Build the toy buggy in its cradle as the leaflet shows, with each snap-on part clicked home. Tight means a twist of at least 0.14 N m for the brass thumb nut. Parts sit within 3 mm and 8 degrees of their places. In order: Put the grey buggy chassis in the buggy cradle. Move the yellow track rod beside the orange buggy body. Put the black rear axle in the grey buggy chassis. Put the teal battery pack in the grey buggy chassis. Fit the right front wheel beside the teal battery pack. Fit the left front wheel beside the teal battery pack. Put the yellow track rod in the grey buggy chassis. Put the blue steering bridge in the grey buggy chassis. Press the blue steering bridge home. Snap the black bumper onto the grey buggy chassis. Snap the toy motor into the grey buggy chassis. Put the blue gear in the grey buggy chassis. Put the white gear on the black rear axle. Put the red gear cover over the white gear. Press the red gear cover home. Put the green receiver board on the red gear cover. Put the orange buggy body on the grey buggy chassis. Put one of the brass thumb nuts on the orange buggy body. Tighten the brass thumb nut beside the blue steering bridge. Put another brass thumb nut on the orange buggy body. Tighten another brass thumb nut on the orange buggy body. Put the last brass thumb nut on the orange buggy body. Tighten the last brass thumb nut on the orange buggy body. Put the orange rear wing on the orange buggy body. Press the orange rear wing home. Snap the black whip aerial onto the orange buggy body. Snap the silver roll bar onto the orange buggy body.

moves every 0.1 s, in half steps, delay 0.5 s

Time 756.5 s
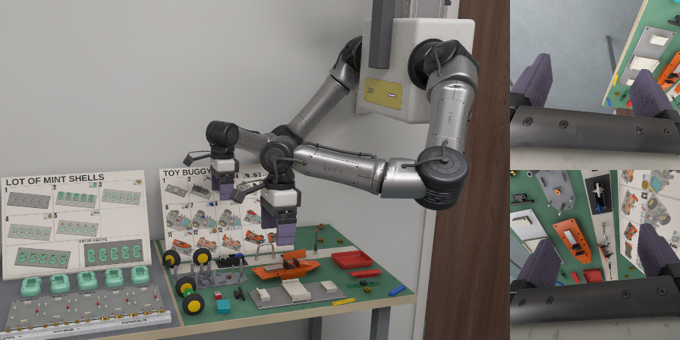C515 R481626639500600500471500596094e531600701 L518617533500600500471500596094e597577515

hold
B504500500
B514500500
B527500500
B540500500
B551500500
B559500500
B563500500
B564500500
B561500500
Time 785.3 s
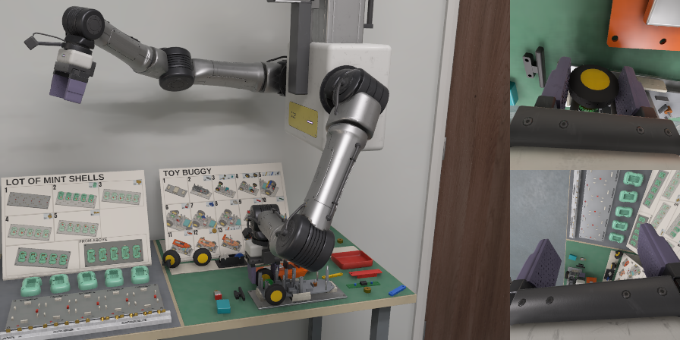C515 R391549573475595481439500580094e447535643 L512677602500600499596500529054e532617524

L500480500
L500456500
L500428500
L488426486500482500500
L469450466500448500500
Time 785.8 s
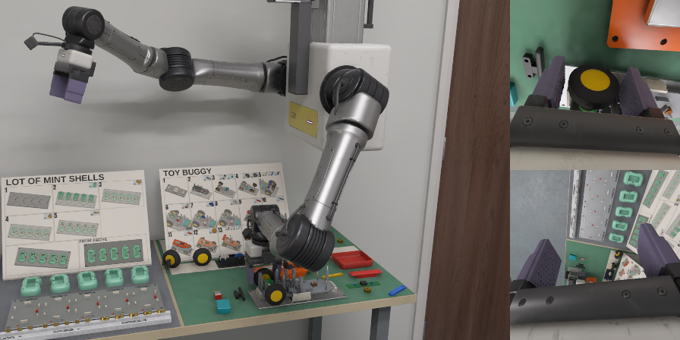C515 R391549573475595481439500580094e447535643 L512676602500600500596500529066e532616524

L455478446500424500500e524490468
L449498438502418499500
L445510436500418500500
L445516436499418498500
L447520437500418500500
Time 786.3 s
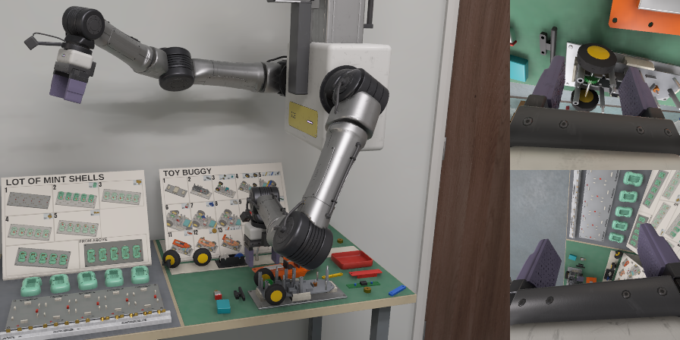C515 R391549573475595481439500580094e447535643 L508661597500600500586500551066e532614520

L447524437500418500500
L454524444498426501500
L464520459498442501500
L477514474500462500500
L487508485500480500500
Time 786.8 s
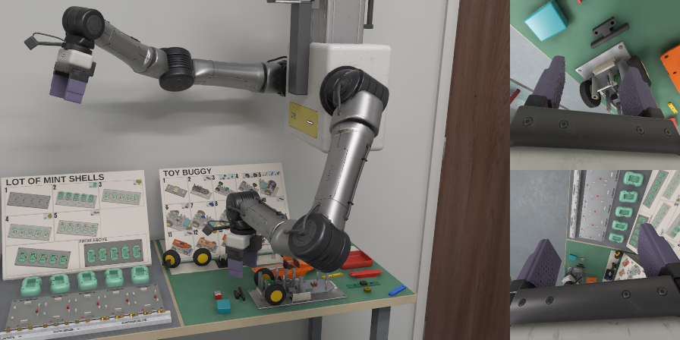C515 R391549573475595481439500580094e447535643 L494664580500600501526499596066e540613514

L493504493
L499502498500498503500
L500500500
L500500500500500500500
hold
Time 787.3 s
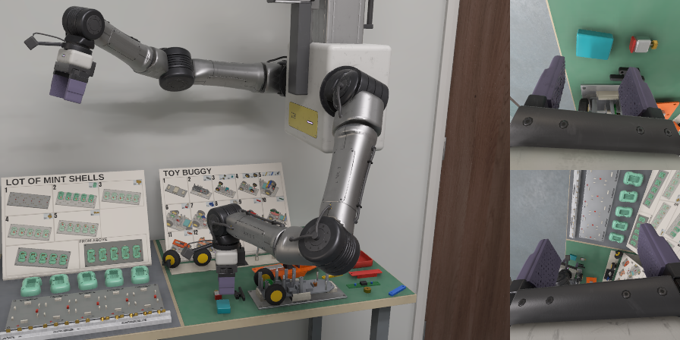C515 R391549573475595481439500580094e447535643 L487668572501600500487500599066e544614514

hold
hold
L502518499500500500493
L500538500e500504507
L501548502
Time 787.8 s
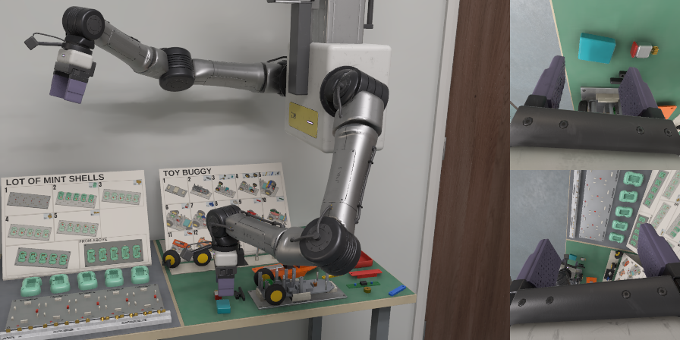C515 R391549573475595481439500580094e447535643 L487669572500600500487500599066e544614514

L498546501
L501538502
L501526502
L498514501
L499508498
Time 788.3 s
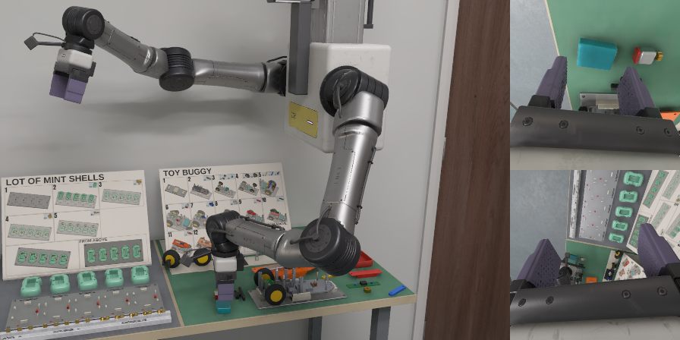C515 R391548573475595481439500580094e447535643 L487675572500600500487500599059e544615516

hold
hold
hold
L500500500500500500478
hold
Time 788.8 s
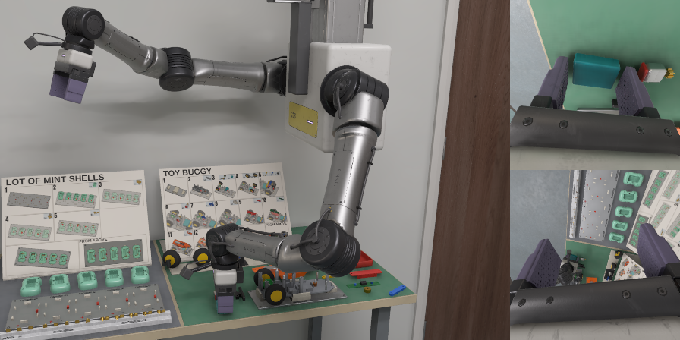C515 R391549573475595481439500580094e447535643 L487682572500600500487500599059e545617518

hold
hold
hold
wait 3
L504488502
L513466505500498500500
